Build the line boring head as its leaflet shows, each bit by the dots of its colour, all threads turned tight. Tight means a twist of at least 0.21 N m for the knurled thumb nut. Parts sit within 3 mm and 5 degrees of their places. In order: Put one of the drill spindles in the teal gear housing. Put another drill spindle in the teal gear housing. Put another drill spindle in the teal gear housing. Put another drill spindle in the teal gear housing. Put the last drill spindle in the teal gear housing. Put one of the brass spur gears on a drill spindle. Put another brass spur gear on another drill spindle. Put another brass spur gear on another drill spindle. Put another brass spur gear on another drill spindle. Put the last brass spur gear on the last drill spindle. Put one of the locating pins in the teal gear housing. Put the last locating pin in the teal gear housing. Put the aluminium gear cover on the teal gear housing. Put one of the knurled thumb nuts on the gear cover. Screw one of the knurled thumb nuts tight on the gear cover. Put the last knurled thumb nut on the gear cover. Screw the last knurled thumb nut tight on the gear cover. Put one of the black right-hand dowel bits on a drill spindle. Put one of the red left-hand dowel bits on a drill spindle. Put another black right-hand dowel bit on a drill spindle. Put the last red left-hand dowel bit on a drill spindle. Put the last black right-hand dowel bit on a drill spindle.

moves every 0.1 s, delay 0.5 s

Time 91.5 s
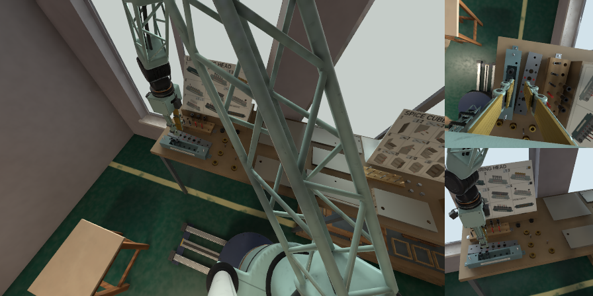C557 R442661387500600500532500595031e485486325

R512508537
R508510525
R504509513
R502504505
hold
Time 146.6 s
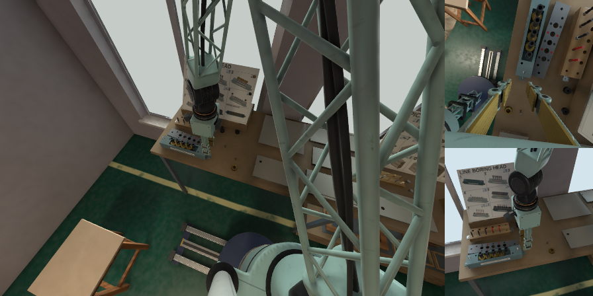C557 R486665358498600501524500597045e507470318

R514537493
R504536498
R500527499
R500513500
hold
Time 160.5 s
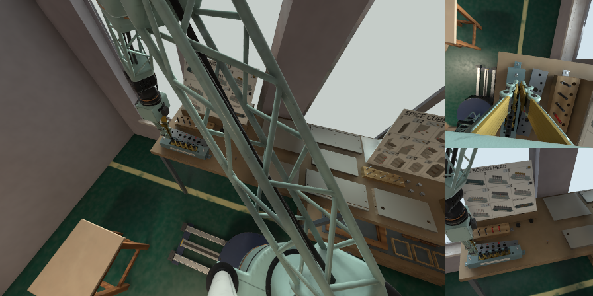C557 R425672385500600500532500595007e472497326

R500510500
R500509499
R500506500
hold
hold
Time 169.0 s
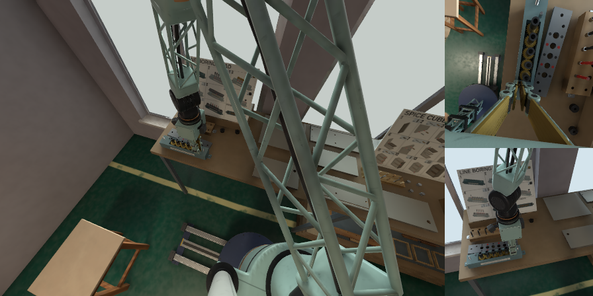C557 R468677363500600500532500595007e492483326

R500500500
hold
hold
R500494500
R500483500
R500473501500500500496
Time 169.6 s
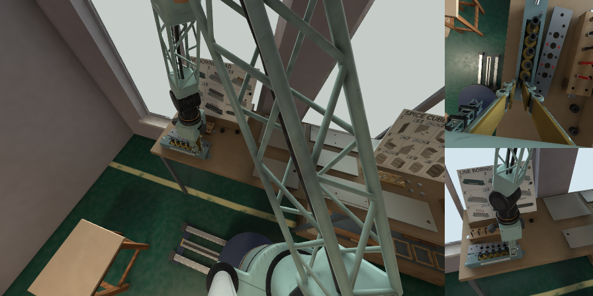C557 R468678363500600500532500595020e491484326

R499470502
R493476511
R486486524499502500500
R479494536499504499500
R474496544500504499500
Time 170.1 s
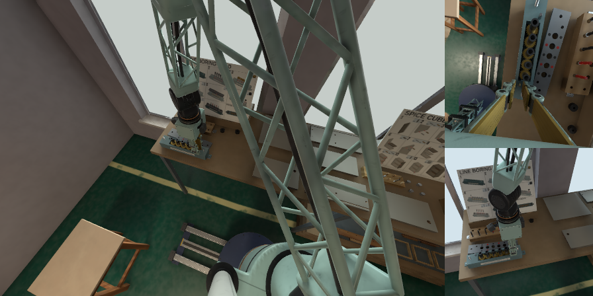C557 R468674363500600500532500595020e493481324

R473502545501504500500
R475513543501504501500
R481529533501503501500
R489543519
R495545508
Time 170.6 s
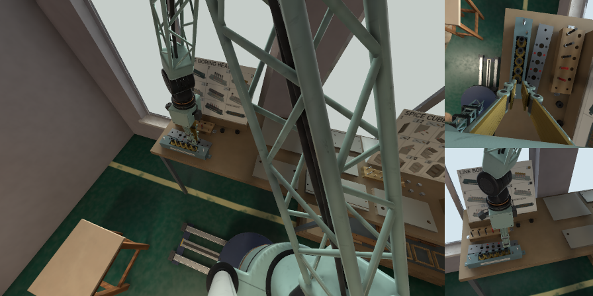C557 R462663373500600500535500594016e495478321

R499535502
R500521500
R501509500
hold
hold
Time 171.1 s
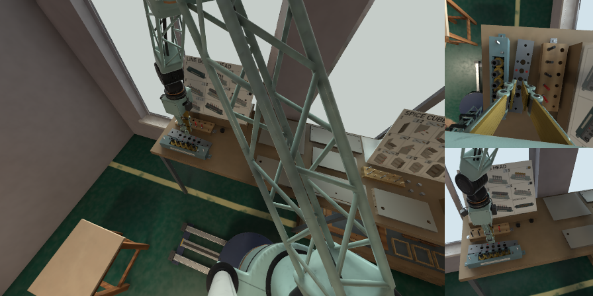C557 R451673392501600498540502592016e487494334

hold
R500505499
R500509499
R500510499
R500507500
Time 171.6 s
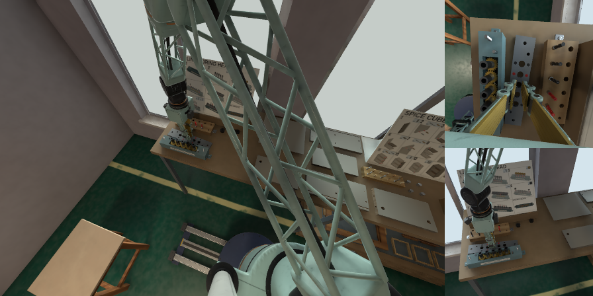C557 R451684392500600500540500592016e485500338

R500507500
R500509500
R501509502500499500500
R502509504500498500500
R502509506500498500500
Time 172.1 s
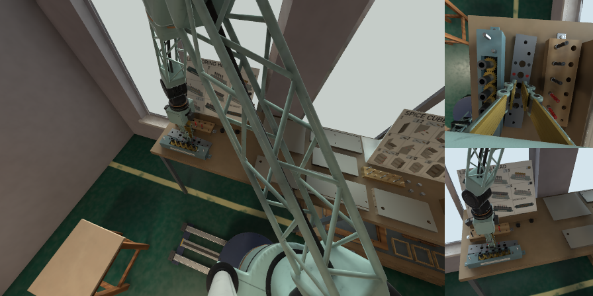C557 R451686392500600500540500592016e484502339

R502509507501497500500
R503509507501497500500
R503509507
R503509508501498500500
R502509506501497500500
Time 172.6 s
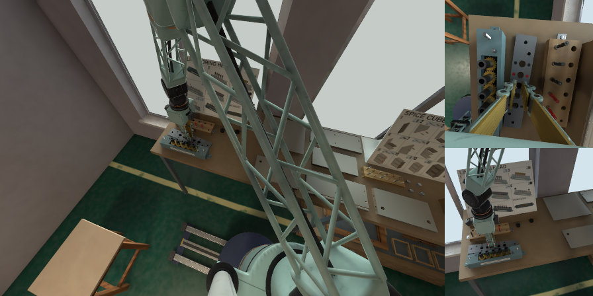C557 R451686393500600500539501592016e484502340

R501509504
R501509503
hold
hold
R500505501
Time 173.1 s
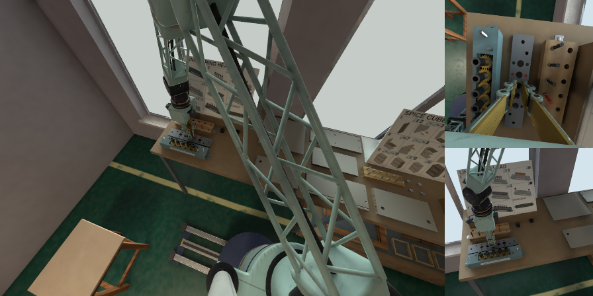C557 R452686396499600499534501594016e485503341

R500501500
R500499499
R500496499
R499495498501499500500
R499494498500497500540
R499497498500498499540
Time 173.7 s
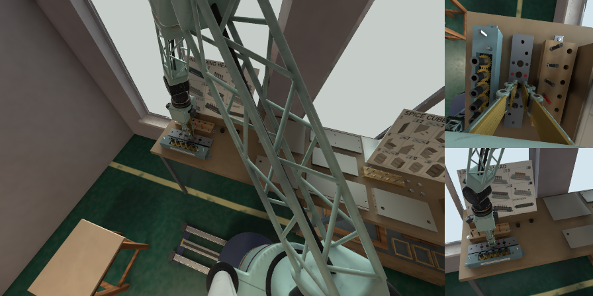C557 R452686396499600499534501594016e486503341

R499499500500499500540
R499500500500500500538
hold
hold
R500501500
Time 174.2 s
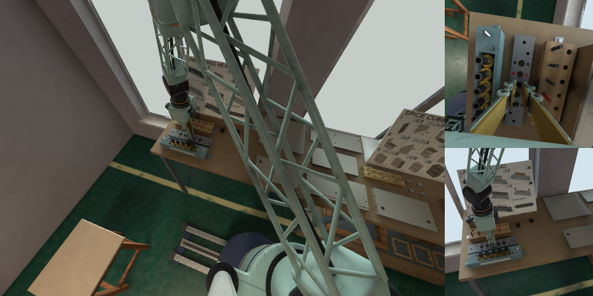C557 R452684395499600500532500595016e486501340

R500504500
R500507500
R500509500
R500508500
R500505500
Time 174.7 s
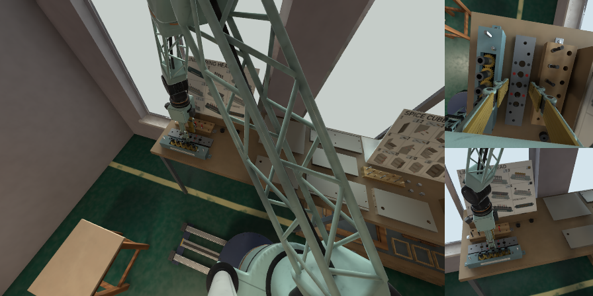C557 R452684395500600500531500595061e486501339

hold
hold
R500500500500500500460
R500500500500500500460
R500500500500500500460
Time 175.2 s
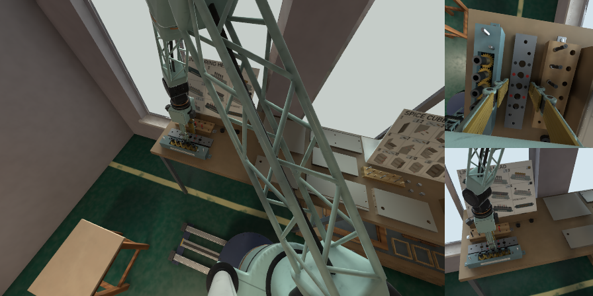C557 R452688395500600500531500595061e485503341

R500500500500500500460
R500499500500500500490
R500492500500500500490
R500481500500500500490
R500468500
R500458499
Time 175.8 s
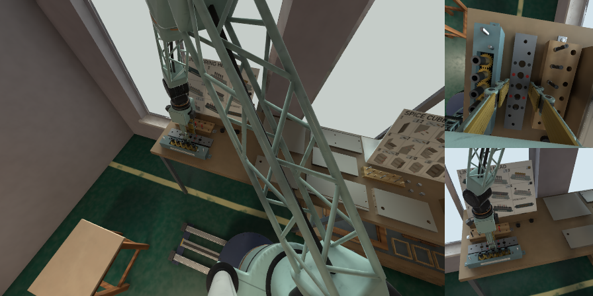C557 R452688395500600500531500595056e485504341

R499454495
R497456490
R494468480
R492480470
R490493464
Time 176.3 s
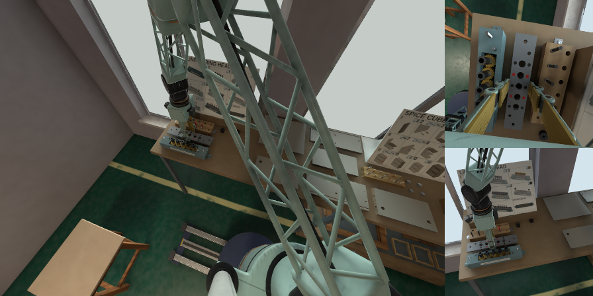C557 R452681395500600501531500595055e487499338

R490501463
R493508473
R496509484
R498507494498501500500
R500504498
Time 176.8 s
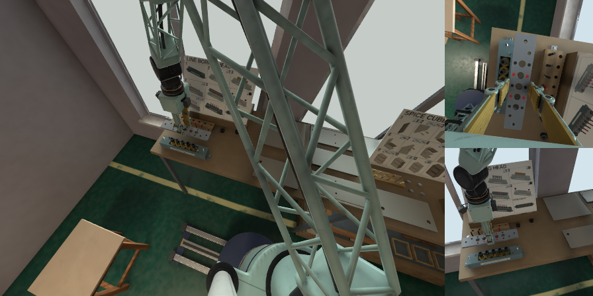C557 R450662387499600501531499595055e490484325

R501502500
R500502500
R500502500
R500502500
hold
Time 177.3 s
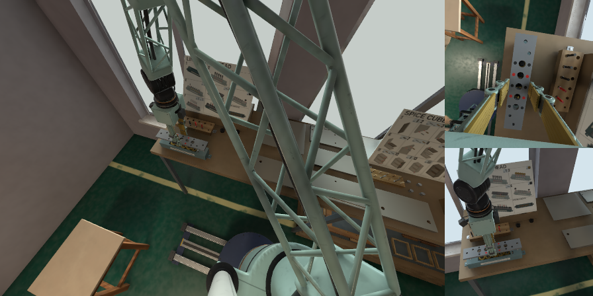C557 R446665374500600501532499595055e485483321

hold
hold
R500499500501500501500
hold
hold
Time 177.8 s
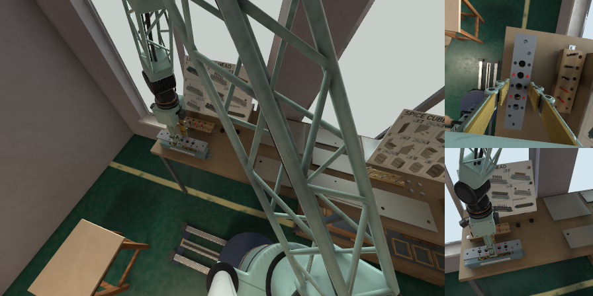C557 R446667374500600500532500595055e485484322

hold
R500500500
R500501500
R500503500
R500504499
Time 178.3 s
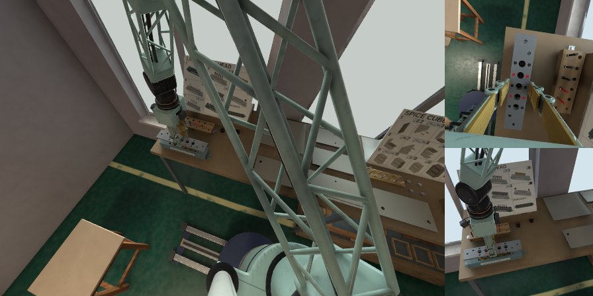C557 R446667374499600501532499595055e485484322

hold
hold
hold
hold
R500504500
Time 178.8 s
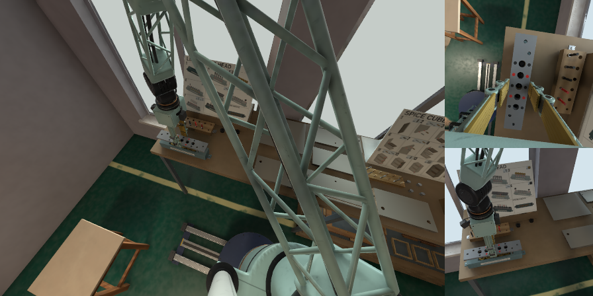C557 R446668374499600501532500595055e484484322

R500510500
R500513500
R500512500
R500511500499500500500
R500511500
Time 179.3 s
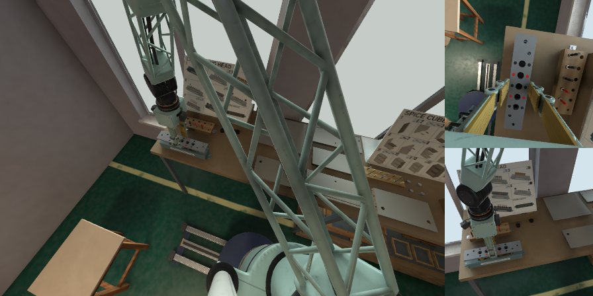C557 R446669374499600501532499595055e484485322

hold
R500500500
hold
R500500500
hold
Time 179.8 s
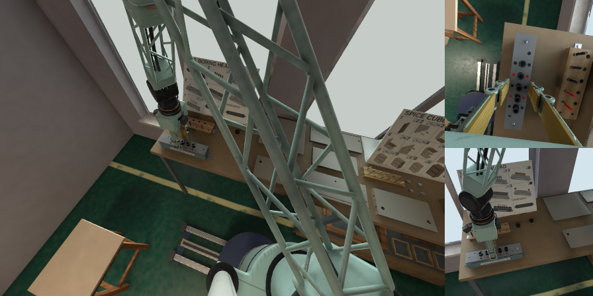C557 R446676374500600500532500595055e482489326

hold
R500501500501500500510
hold
hold
hold
hold
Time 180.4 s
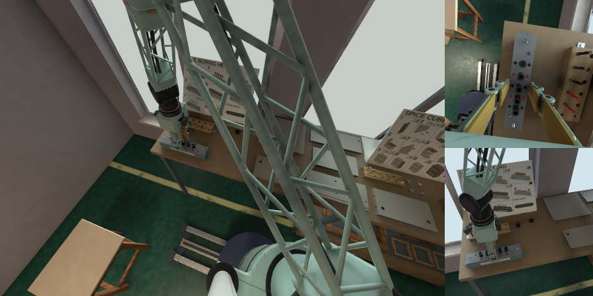C557 R446677374499600499532501595055e481490327

hold
R500494500
R500484500
R500474500
R500468500
R505473503499495499472
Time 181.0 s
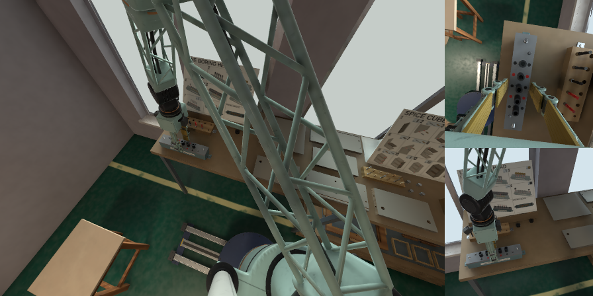C557 R446677374500600500532500595066e481490326

R514485508499488499500
R523497516499480500500
R533501521499473500500
R538502523500469500500
R538502524501468500500
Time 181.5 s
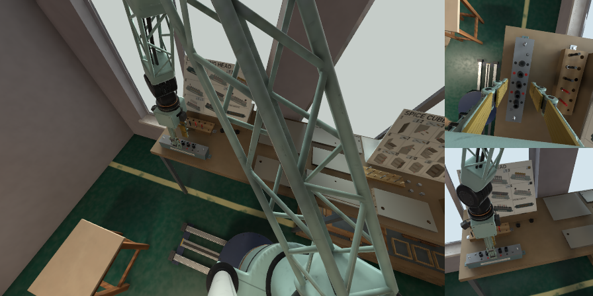C557 R446667374499600501532499595066e485484322

R538502524501467499500
R538503524501467499500
R538503523501468499500
R538502524501468499500
R537502524501468499500
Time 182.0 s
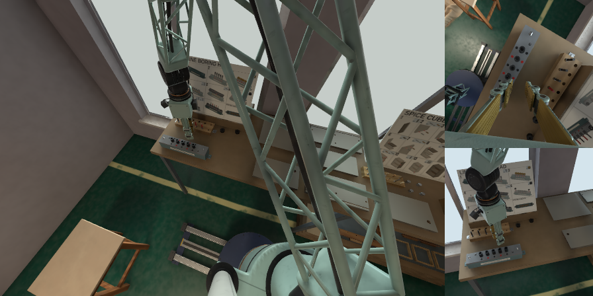C557 R460664383499600499491501600038e495482326

R538507523501468499500
R538512523501468499500
R533522520501472499500
R524533516501479499500
R514535509501488499500
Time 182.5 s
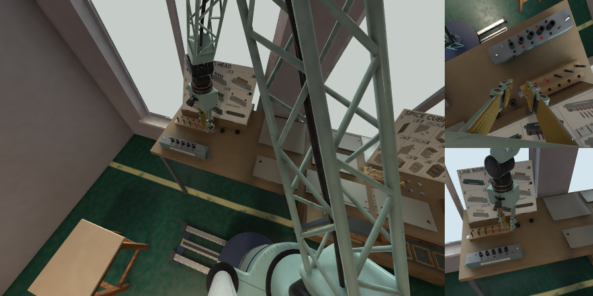C557 R481665396499600499434500576038e508483334

R506528503502495499500
R501515500502499499500
hold
R499501500
hold
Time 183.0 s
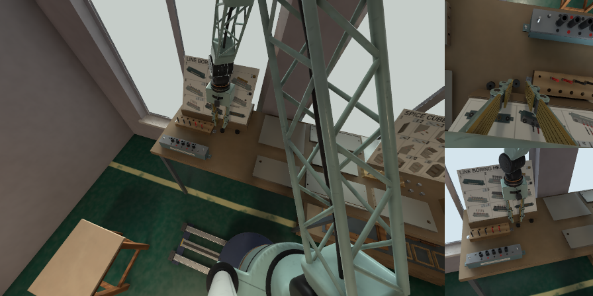C557 R499674407499600499405499531038e518491346

hold
hold
R500505500
R500510500
R500512500
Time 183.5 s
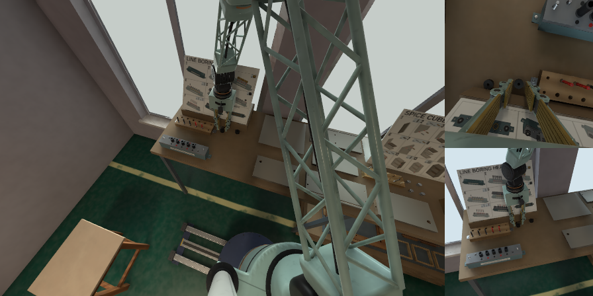C557 R500682408500600500404500527038e518497350

R500510499
hold
R500502500
hold
R500500500500500500462
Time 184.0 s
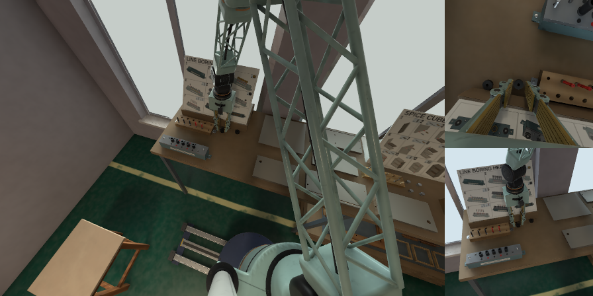C557 R500684408500600500404500527038e517498351

hold
R500500500
hold
hold
hold
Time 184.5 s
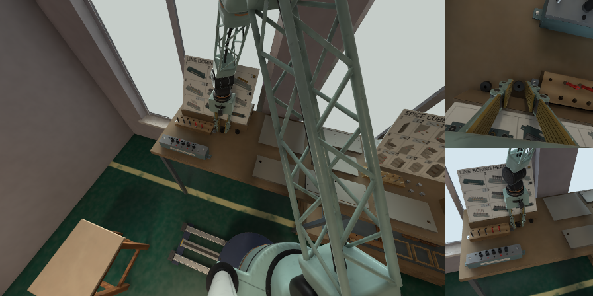C557 R500687408500600500404500527038e517500352

hold
hold
R500494500
R500484500
R497471499500499500500
R492460498500498500500
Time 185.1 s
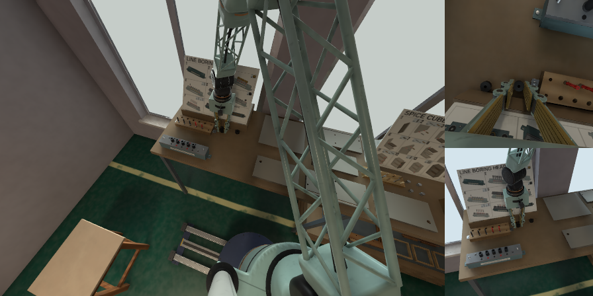C557 R500687408500600500404500527029e517500352

R481459494499495500500
R467468490499492499500
R456482488499489499500
R450493486499488500500
R449499486499487501500
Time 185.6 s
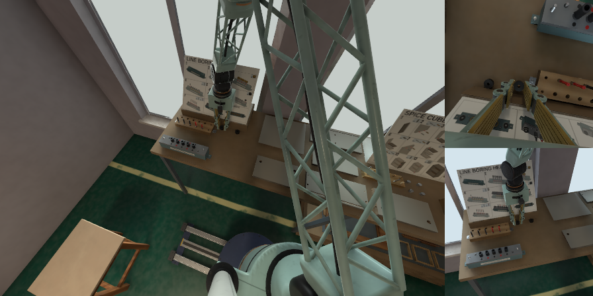C557 R499678408500600501403499526029e518495348

R449501486499487501500
R448501485500487501500
R448501485500487501500
R448500485500487502500
R448500485499487502500
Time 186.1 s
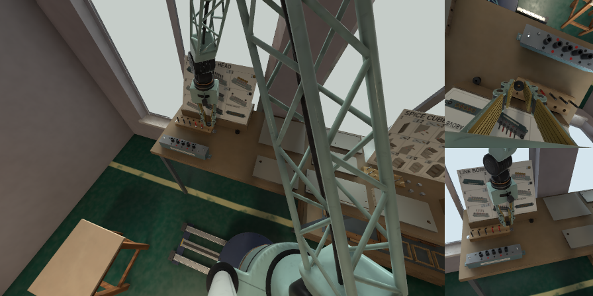C557 R479666401501600500400501508029e508486337

R448500485499487502500
R449500485500487502500
R450501486500487502500
R451502486500488502500
R459505489500490501500
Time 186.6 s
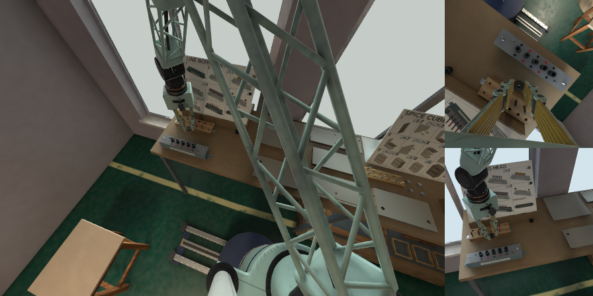C557 R450666393501600500401502483029e490489331

R471508492500493501500
R485508495500496502500
R495504499
hold
hold
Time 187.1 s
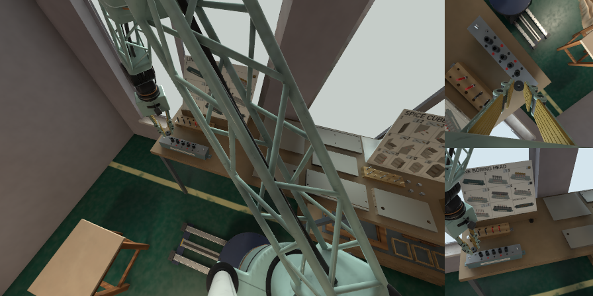C557 R423667385501600500408501460029e474494325

hold
R499501501
R499502501
R500505500
R500507500
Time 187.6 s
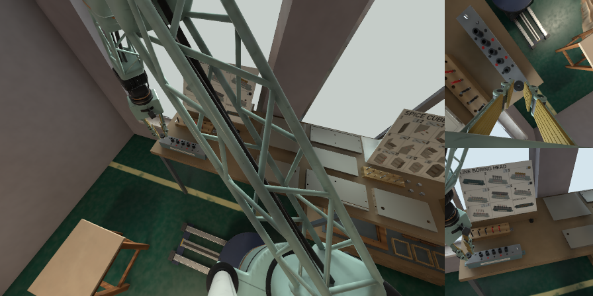C557 R417669384500600500410500456029e469497324

R500508500
R500510501
hold
hold
hold
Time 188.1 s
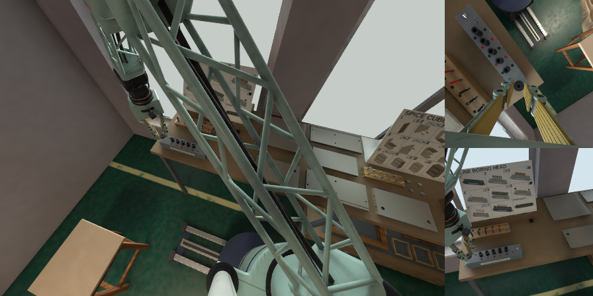C557 R417670384500600500410500456029e469498324

R500501499500517500500
R500501499499534500500
R500501499500540500500
R500501499500540500500
R500500499499540500500
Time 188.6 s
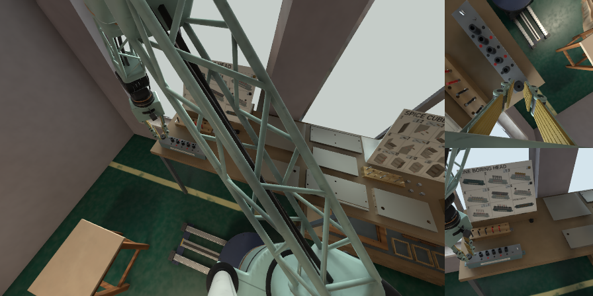C557 R417673384500600500410500456028e468499325

R500500499499540500500
R500500499500540500500
R500500499500540500500
R500500499499540501500
R500500499499540501500
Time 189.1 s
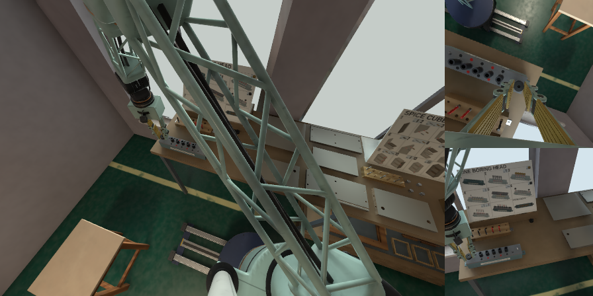C557 R417673384500600501401500517028e468499325

R500500499500540500500
R500500499500540499500
R500500499500540500500
R500500499499540501500
R499500499500540501500
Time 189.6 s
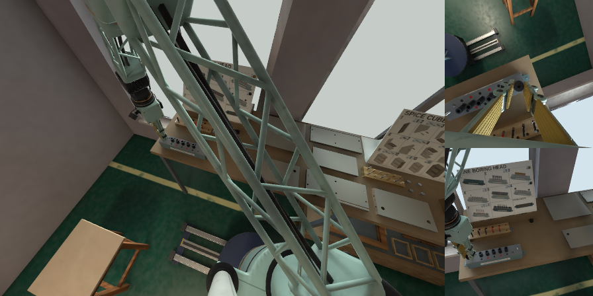C557 R417673384500600500440500580028e468499325

R500500500500540500500
R500500500499540500500
R500500500499539500500
R499500499500539500500
R499500500500540500500
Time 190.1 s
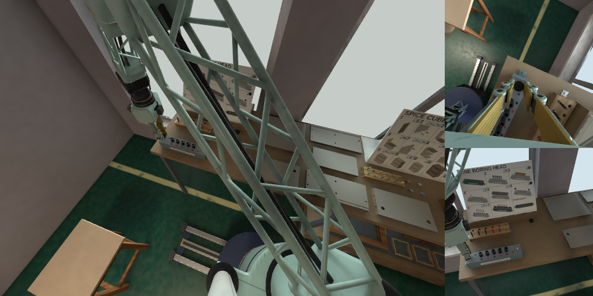C557 R417673384500600500513500599028e468499325

R500500500499540501500
R500500500500539501500
R500500500500540500500
R500500500499539500500
R500500500499539500500
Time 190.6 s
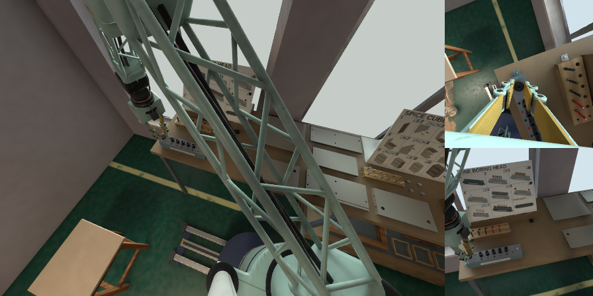C557 R417673384500600500578500563028e468499325

R500500500500539500500
R500500500501540500500
R500500500500540500500
R500500500500539500500
R500500500500539500500
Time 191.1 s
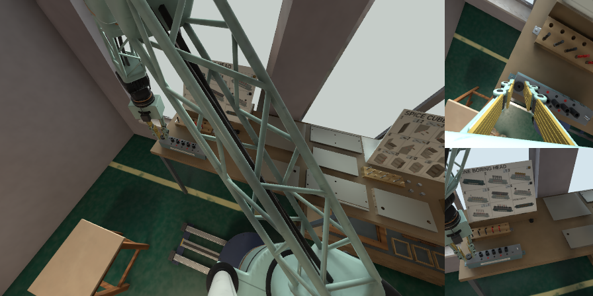C557 R417673384500600499600500492028e468500325

R500500500500540500500
R500500500500540500500
R500500500500539500500
R500500500500539500500
R500499499500540500500
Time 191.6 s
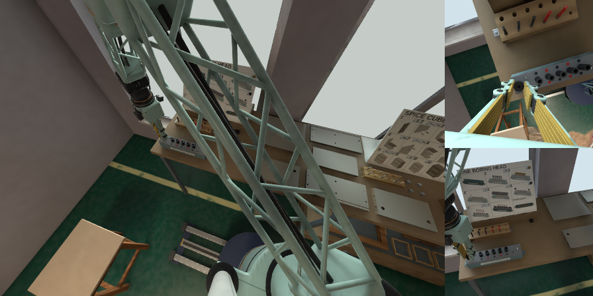C557 R417673384500600500567500426028e468499325

R500499499500540500500
R500499499500539500500
R500499499500534500500
R500499499500520500500
hold
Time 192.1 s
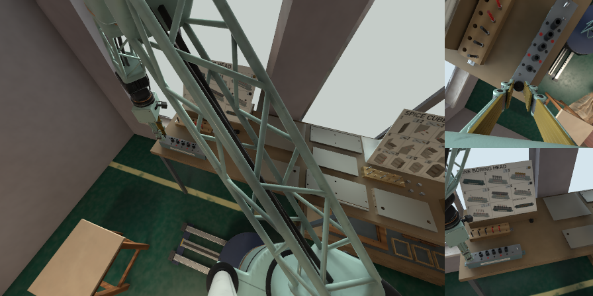C557 R417673384500600500497500400028e468500325

hold
R500499499500500500510
hold
hold
hold
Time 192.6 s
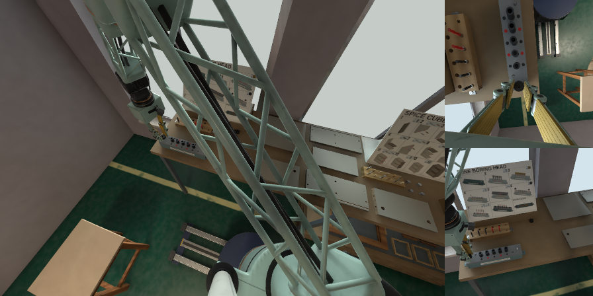C557 R417673384500600500445500417028e468500325

R500500500500499500500
R500501500500488500500
R500500500500472500500
R500500500500462500500
R500500500500460500500
R500500500500460500500
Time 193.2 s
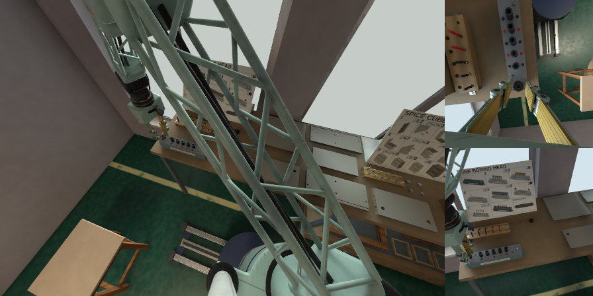C557 R417673384500600500444500417038e468499325

R500500500500460500500
R500500500500460500500
R500500500500460500500
R500500500500461500500
R500500500500461500500
